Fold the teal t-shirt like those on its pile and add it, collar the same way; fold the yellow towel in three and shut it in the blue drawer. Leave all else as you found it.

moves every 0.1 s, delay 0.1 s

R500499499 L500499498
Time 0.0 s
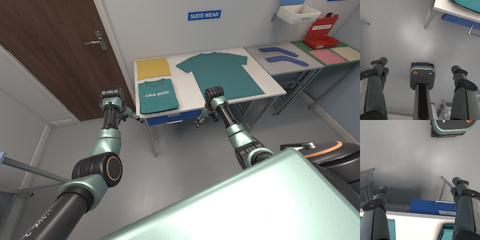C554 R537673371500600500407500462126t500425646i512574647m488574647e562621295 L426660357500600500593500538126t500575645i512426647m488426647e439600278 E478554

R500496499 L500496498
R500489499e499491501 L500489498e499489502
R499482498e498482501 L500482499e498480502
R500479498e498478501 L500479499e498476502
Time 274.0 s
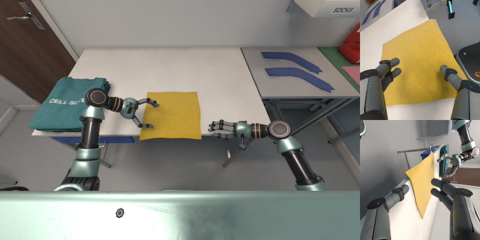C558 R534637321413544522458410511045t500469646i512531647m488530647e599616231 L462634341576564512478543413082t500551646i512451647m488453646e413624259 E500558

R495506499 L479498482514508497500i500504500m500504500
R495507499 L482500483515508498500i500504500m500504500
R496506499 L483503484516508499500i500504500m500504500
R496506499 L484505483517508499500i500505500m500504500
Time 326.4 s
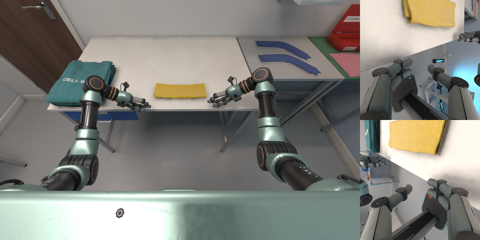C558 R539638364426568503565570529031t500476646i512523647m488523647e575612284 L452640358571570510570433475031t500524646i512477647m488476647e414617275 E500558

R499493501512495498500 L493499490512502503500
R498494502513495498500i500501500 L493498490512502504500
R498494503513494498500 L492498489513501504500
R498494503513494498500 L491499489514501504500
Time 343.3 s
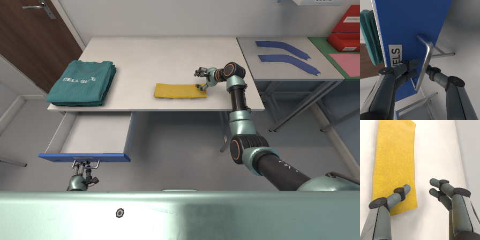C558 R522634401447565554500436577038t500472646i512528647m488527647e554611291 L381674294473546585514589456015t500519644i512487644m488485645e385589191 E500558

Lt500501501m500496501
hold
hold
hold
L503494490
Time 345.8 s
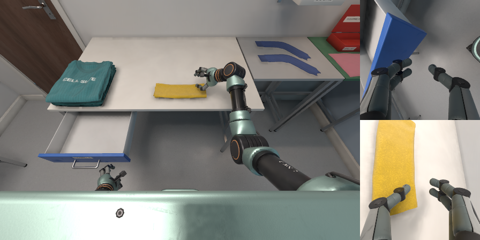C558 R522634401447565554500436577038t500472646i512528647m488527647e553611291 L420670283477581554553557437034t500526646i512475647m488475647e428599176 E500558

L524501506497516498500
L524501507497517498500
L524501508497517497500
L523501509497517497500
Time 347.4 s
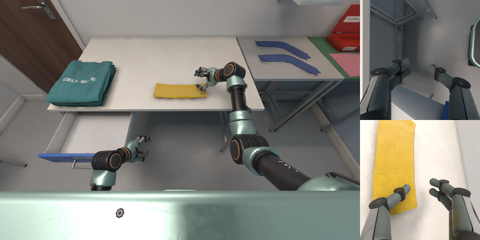C558 R522634401447565554500436577038t500472646i512528647m488527647e553611290 L456661316535577553499557418036t500527646i512474647m488474647e433623206 E500558

L509479541506502496500t500501500i500499500m500499500
L509482540504502496500
L509483540502502497500
L509483542501502498500
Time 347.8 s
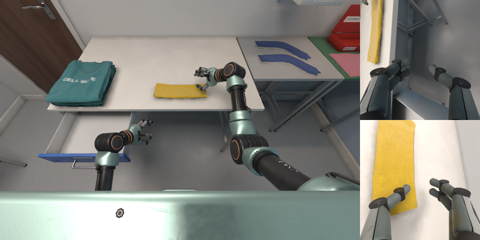C558 R522634401447565554500436577038t500472646i512528647m488527647e553611290 L460651336541570558501564423037t500528646i512473647m488473647e435629228 E500558

L509486540500502498500
L508486539500501498500
L508486539501501498500
L508487538501502498500
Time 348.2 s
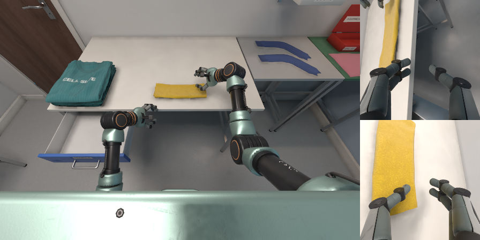C558 R522634400447565554500436577038t500472646i512528647m488527647e553611290 L464646352545569557500563423038t500528646i512473647m488473647e438630243 E500558

L507488537
L506489536500501499500
L507490535500502498500
L507490534
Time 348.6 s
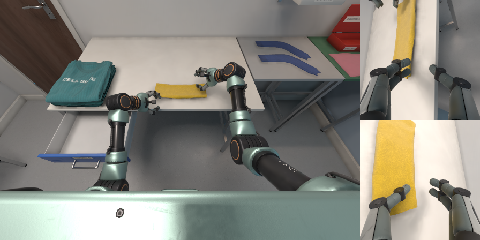C558 R522634400447565554500436577038t500472646i512528647m488527647e553611290 L467641369547568556500564423038t500528646i512473647m488473647e439627260 E500558

L505491533501501499500t500501500i500499500m500499500
L505491532501501499500
L504491530500501499500
L505492529500501499500
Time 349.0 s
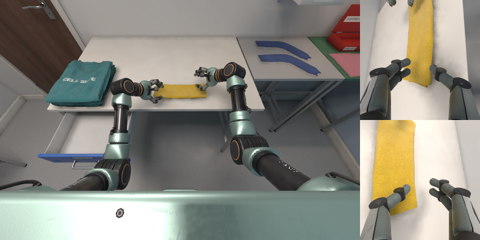C558 R522634400447565554500436577038t500472646i512528647m488527647e553611290 L470637385551566555499564423039t500529646i512473647m488473647e440619278 E500558

L504493528501501499500
L504493527501501499500
L503494523
L502496513500500499500
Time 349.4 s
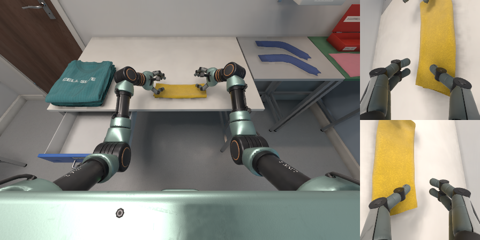C558 R522634400447565554500436577038t500472646i512528647m488527647e553611290 L472634398553566554499564423039t500529646i512472647m488472647e440612289 E500558

hold
hold
hold
hold
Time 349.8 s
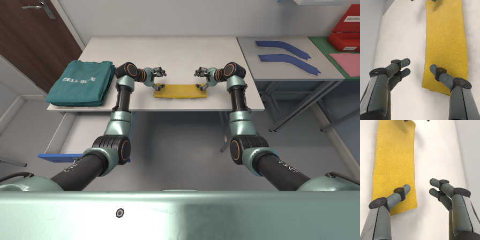C558 R522634400447565554500436577038t500472646i512528647m488527647e553611290 L473634400553565554500564423039t500529646i512472647m488472647e440611290 E500558

hold
L500500499
R500500499 L500501499
R500502499 L500502499
R500504499 L500503500
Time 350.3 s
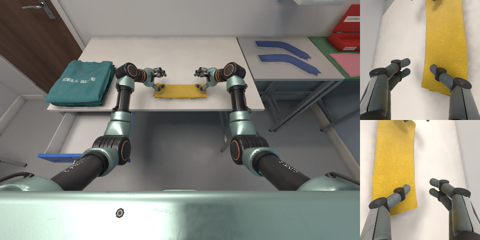C558 R522634400447565554500436577038t500472646i512528647m488527647e553611290 L473635400553565554500564423039t500529646i512472647m488472647e440611290 E500558

R500504499 L500504500
R500504499 L500503499
R500504499 L500503499
R500504499 L500504499
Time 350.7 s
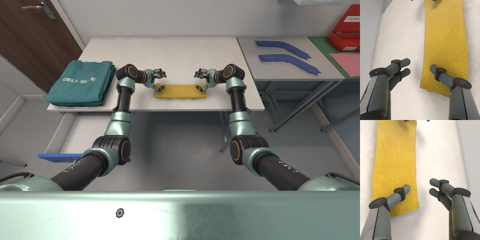C558 R522636400447565554500436577038t500472646i512528647m488527647e553611289 L473637400553565554500564423039t500529646i512472647m488472647e440611290 E500558

R500505499 L500504500
R500505499 L500505500
R500505499 L500504500
R500505499 L500504499
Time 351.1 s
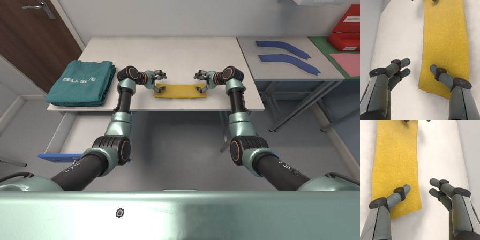C558 R522639400447565554500436577038t500472646i512528647m488527647e553611289 L473639401553565554500564423039t500529646i512472647m488472647e440611290 E500558

R500504500 L500504499
R500504500 L500504499
R500503499 L500504500
R500503499 L500503499
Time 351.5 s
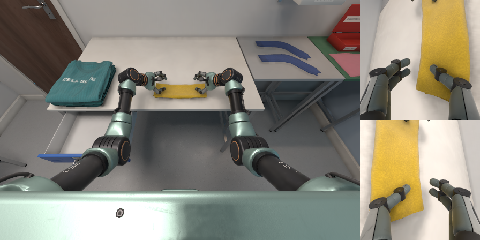C558 R522641401447565554500436577038t500472646i512528647m488527647e553611289 L473642401553565554500564423039t500529646i512472647m488472647e440611290 E500558

R500502499 L500502499
R500501499
Rt500499500
hold
Rt500498500 Lt500501500
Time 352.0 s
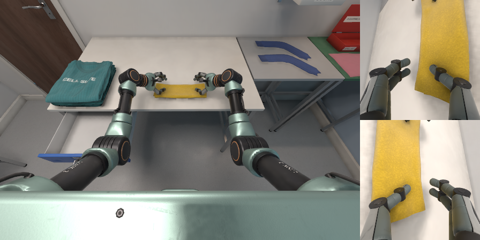C558 R522642401447565554500436577038t500472645i512528647m488527647e553611289 L473642401553565554500564423039t500528645i512472647m488472647e440611290 E500558

hold
R500500499t500497500 L500500500
R500501499 L500501499
R500501497 L500501497t500502501
R500501494 L500500494
R500500491 L500500491t500503501
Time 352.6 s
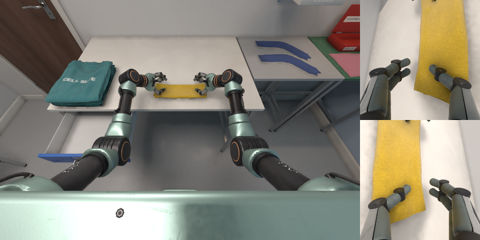C558 R522643400447565555500436577037t500473645i512528647m488527647e553612289 L473643401553565554500564423038t500527645i512472647m488472647e440611290 E500558

R500500488t500496501 L500499488
R500500486 L500500486t500504501
R500500484t500495501 L500500485
R500500483 L500500483t500505501
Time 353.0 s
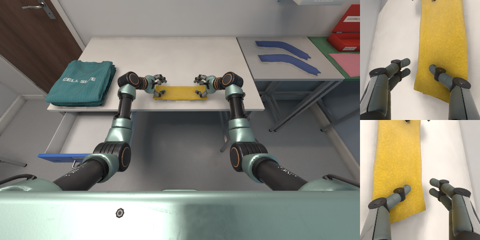C558 R522642395447565555500436577038t500472645i512528647m488527647e553616284 L473643395553565554500564423038t500527646i512472647m488472647e440615284 E500558

R500500483t500495501 L500500482t500505500
R499501482 L500500482t500505500
R499501481t500495501 L500500482
R500501481 L500500481
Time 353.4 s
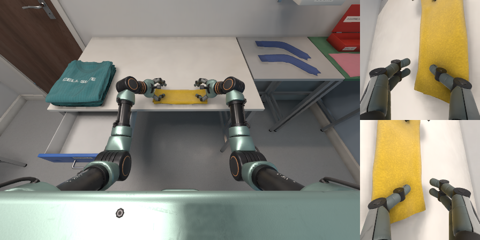C558 R522642389447565555500435576038t500472645i512528647m488527647e553619279 L472642389553565554500564423039t500529645i512472647m488472647e440619280 E500558

R500501481 L500500481
R500500482500500500500 L500501483
R500501483t500494502 L501501483t500504501
R500501485 L501500485
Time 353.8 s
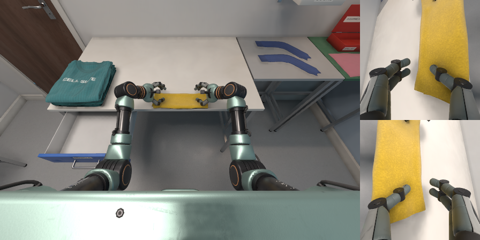C558 R522642381447565555500435576038t500472645i512528647m488527647e552623271 L473643381553565554500564423039t500529645i512472647m488472647e441623272 E500558

R500501486 L500500486
R500501488 L500501488
R500501490 L500500490
R500502493 L500501493
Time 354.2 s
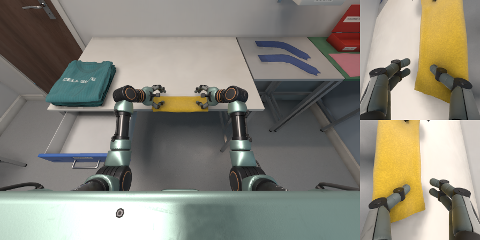C558 R522642376447565555500435576039t500471646i512528647m488527647e552624268 L472642377553565554500564423040t500529645i512472647m488472647e441624269 E500558

hold
hold
R500499499t500494500m500501499 L501498499t500505501m500499500
R500497498t500493500i500501499m500502499 L501496499i500499500
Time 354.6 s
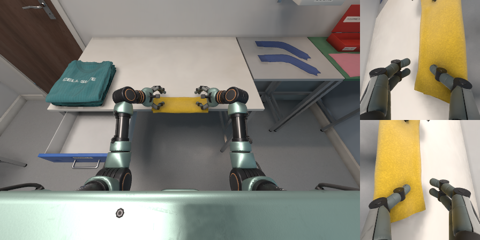C558 R522642375447565555500435576039t500472646i512528647m488527647e552625266 L472643376553565554500564423039t500529645i512472647m488472647e441625267 E500558

R500495499t500493500i500501500m500502500 L500494499t500506501
R499493499t500494500i500502500 L500493499i500498500m500499500
R499492499 L500493498
R500493498t500497500m500501500 L501493497t500503500m500498500
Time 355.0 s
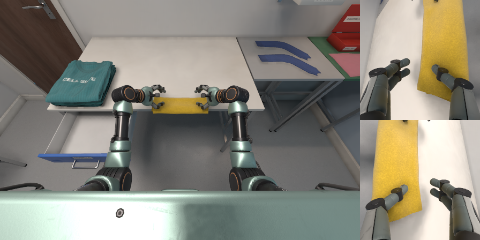C558 R521640375447565555500436577047t500465646i512529647m488529647e552625267 L472640375553565554500564423046t500534646i512471647m488471647e441624267 E500558

R500495496t500499500i500501500 L501495496501500500500t500500499
R500496493t500502500i500501500m500502500 L501496493t500498500i500499500
R499497488501500500500t500504500m500501500 L501497488501500500500t500497500
R498498483t500503500i500502500m500502500 L501498483502500500500t500498500i500498500m500499500
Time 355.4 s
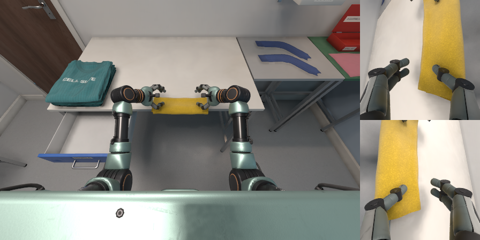C558 R521639372447565555500435576047t500466646i512530647m488530647e551625264 L473639372553565555500565424046t500533646i512470647m488470647e442625264 E500558

R498498479502500500500m500501500 L501498479
R499498477502500500500t500499500i500502500m500502500 L502499478502500500500t500501500m500498500
R499500479503500500500t500499500 L502500479503500500500
R498501482505500500500i500502500m500502500 L502501481505500500500t500502500i500498500m500498500
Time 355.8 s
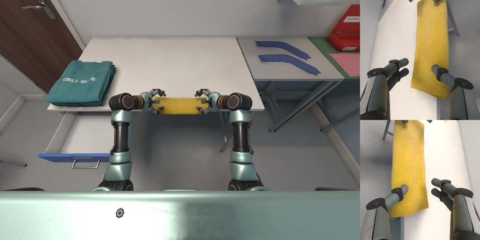C558 R521638365447563557500433575047t500467646i512531647m488532647e550627258 L473639365553563557500567426047t500533646i512469647m488469647e443627258 E500558

R498503482507500500500t500499500 L502503482507500500500
R499505483507500500500t500498500i500502500m500502500 L502504483507501500500t500502500i500498500m500498500
R499507485507500500500 L501506485507501500500
R498508487508500500500t500498500i500502500m500502500 L501508488508500500500t500502500i500498500m500498500
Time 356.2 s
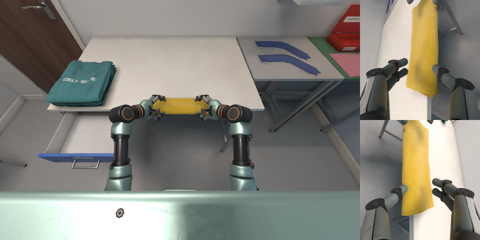C558 R520640358448558563500427568050t500466646i512533647m488533647e549629247 L474640358553557562499574432050t500534646i512467647m488467647e445629247 E500558

R499509491508500500500 L501509492508500500500
R500509495508500500500 L501508495508500500500
R500509497508500500500 L500508497508500500500
R500509498508500500500 L500509497508500499500
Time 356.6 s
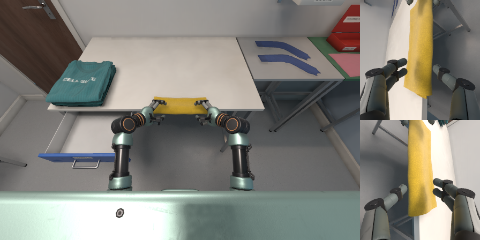C558 R520644355448550569500419559053t500464646i512534647m488535647e548630237 L474644355553550568499581442053t500536646i512466647m488466647e446629238 E500558

R500509498507500500500 L500510497507500500500
R500509498507500500500 L500509498507500500500
R500509498506500500500 L500509498506500500500
R500509498505500500500 L499508499505500500500
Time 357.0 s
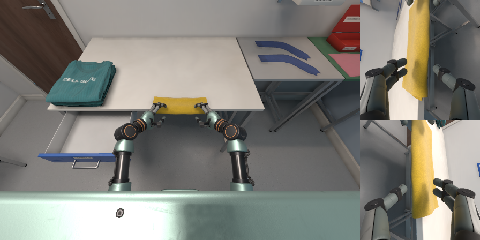C558 R520648354448543574500413550053t500464646i512535647m488535647e548629233 L474648355554542573499587451053t500536646i512466647m488466647e445629233 E500558

R500507499505500500500 L499507499504500500500
R501506499504500500500 L499506499504499500500
R501502499 L500503499
hold
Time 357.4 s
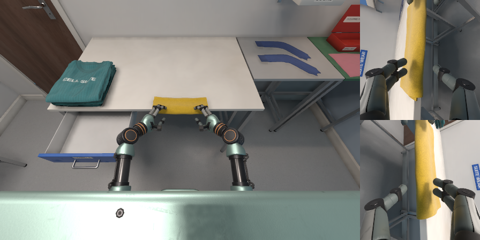C558 R520651354447538576500410544053t500464646i512535647m488535647e549629230 L474651355553538576500590456053t500536646i512466647m488466647e444629231 E500558

hold
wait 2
R499499499
hold
R499499499
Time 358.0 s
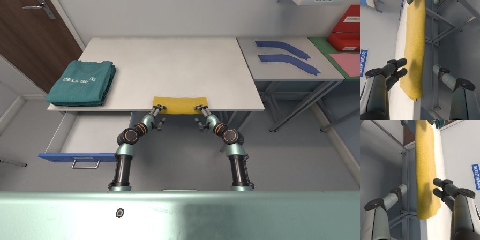C558 R520651354447538576500410544053t500464646i512535647m488535647e549629230 L474651355553538576500590456053t500536646i512466647m488466647e444629231 E500558

hold
hold
hold
R500498502 L500498501
R500498505501500500500t500501500i500499500m500499500 L500498504501501500500t500499500i500501500m500501500
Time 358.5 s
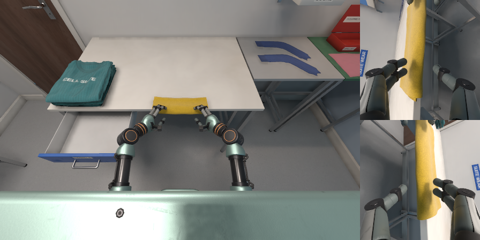C558 R520651354447538576500410545053t500464646i512535647m488535647e549629230 L474651355553538576500590456053t500536646i512466647m488466647e444629231 E500558

R500498507 L500498507
R500498508501500500500 L500498508501500500500
R501497509502500501500t500501500i500499500m500499500 L500498508t500499500
R501497509 L500497509502500500500t500498500i500502500m500501500
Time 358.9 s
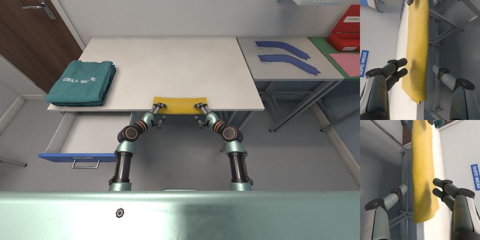C558 R520650359447536577500410543052t500465646i512534647m488534647e549630234 L474650359554536576500590457052t500535646i512466647m488466647e444630234 E500558

R500497509501500500500t500505499i500496499m500497499 L500497509i500501500
R500497509502500500500t500501500i500499500m500499500 L500498508501500500500
R500498507t500505499i500496499m500496499 L500498507501500500500i500501500m500501500
R500498505t500499500i500500501m500500501 L500498505
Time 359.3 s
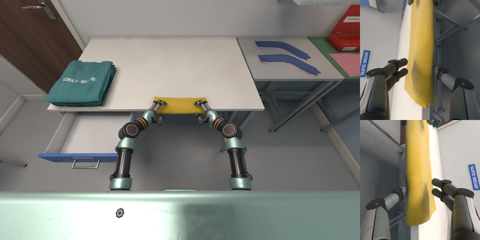C558 R520650362447534578500409541047t500468645i512532646m488532646e550630237 L474650363554535577499591459050t500534646i512467647m488467647e443630238 E500558

hold
Ri500501500m500501500
R500499499
Rt500502500i500498499m500498499 Lt500497499i500503499m500502499
R500499499t500507499i500494499m500494499 Lt500492498i500506498m500506499
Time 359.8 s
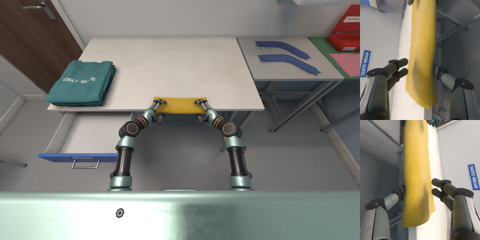C558 R520649363447534578501409541047t500467645i512531646m488532646e550630238 L474649363554535577499591459049t500534646i512468647m488467647e443630239 E500558

Rt500502500i500498500m500498500 Lt500497499i500503499m500502499
Rt500508498i500494499m500494499 L500498499t500492498i500506499m500506499
Rt500500501i500500501m500500501 Lt500501501i500499501m500500501
R500498498t500506500i500496500m500496500 L500499498t500496500i500503500m500503500
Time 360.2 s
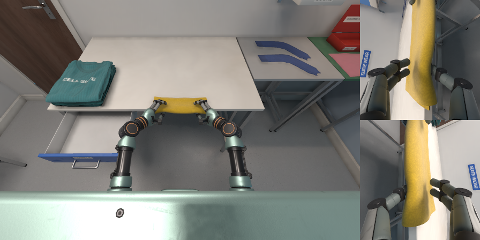C558 R520649363447534578501409541037t500473644i512527646m488527646e550630238 L474649363554535577499591459037t500527644i512473646m488472646e443630239 E500558

Rt500499501i500500501m500500501 L500499498t500500501i500501501m500501501
Rt500505499i500495499m500495499 Lt500498500i500502500m500502500
R500499499t500501500i500499500m500499500 Lt500493499i500506499m500506499
Rt500499500 Lt500498500i500502500m500502500
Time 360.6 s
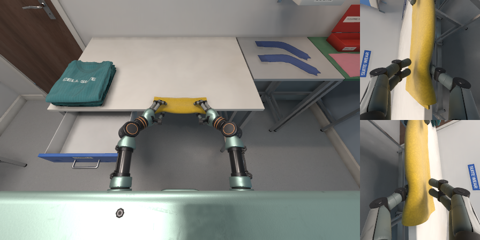C558 R520649363447534578501409541032t500475645i512524646m488525646e550630238 L474649363554535577499591459035t500526645i512474646m488474646e443630238 E500558

Rt500500501i500499501m500499501 Lt500494499i500505499m500505499
Rt500502500i500498500m500498500 L500498499t500500501i500500501m500500501
R500498499t500501500i500499500m500498500 L500498498t500495499i500504499m500504499
Rt500504499i500496499m500496499 Lt500503501i500499501m500499501
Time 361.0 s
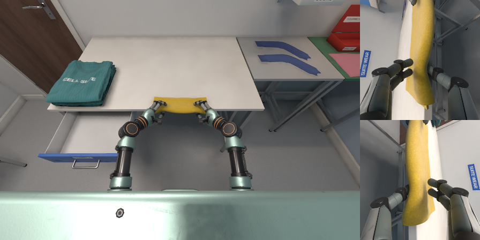C558 R520649363447534578501409541030t500476645i512523646m488523646e550630238 L474649363554535577499591459027t500521645i512478646m488477646e443630238 E500558

Rt500500501i500500501m500499500
Rt500502500i500498500m500498500 Lt500502501i500500501m500501501
R500499498t500502500i500498500m500498500 Lt500494499i500503499m500503499
Rt500503500i500497500 Lt500489497i500507498m500507498
